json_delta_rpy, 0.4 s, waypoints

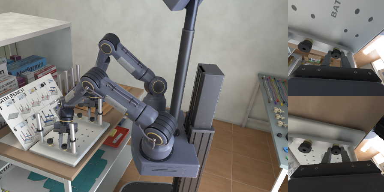R 426 -233 784, 2 40 -92, -100 4 0, 29. L 522 31 784, 2 41 -91, -100 4 0, 30. Base. Camera 188 979 1618, -5 -88 -47, -100 1 8

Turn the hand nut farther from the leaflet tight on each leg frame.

{"right": {"position": {"x": 0.0, "y": -1.1, "z": 0.2}, "rotation": {"roll": 0.1, "pitch": 0.1, "yaw": -2.9}, "grip": 0.23}, "left": {"position": {"x": -0.6, "y": -1.9, "z": 0.2}, "rotation": {"roll": -0.3, "pitch": 0.4, "yaw": -3.5}, "grip": 0.23}, "base": {"forward": 0.1, "left": 0.1, "turn_left": 0.0}}
